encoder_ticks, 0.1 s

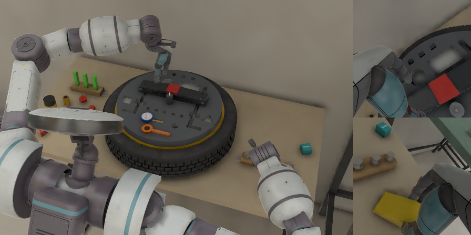R joints 141 100 -107 131 57 -89 90, 516 -553 59, -8 12 -99, 52 -85 -14, 47, tips 21 25 153, 30 92 154, 6 92 154. L joints 143 27 -92 90 85 -85 62, 806 1 245, -28 2 -96, -96 2 28, 44, tips 22 -13 153, 22 -100 155, 8 -54 92. Torso joints 260. Base. Camera -501 -511 1359, 68 23 -70, 32 -95 0
3650,3187,834,3534,2699,1035,3072,47,21,25,153,30,92,154,6,92,154,3674,2358,996,3075,3020,1077,2751,44,22,-13,153,22,-100,155,8,-54,92,260,0,0,2048

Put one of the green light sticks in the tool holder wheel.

3660,3180,868,3537,2727,1005,3058,32,25,56,145,29,71,149,6,79,151,3670,2394,998,3098,3001,1086,2739,38,22,-18,153,22,-95,155,9,-54,94,260,0,0,2048
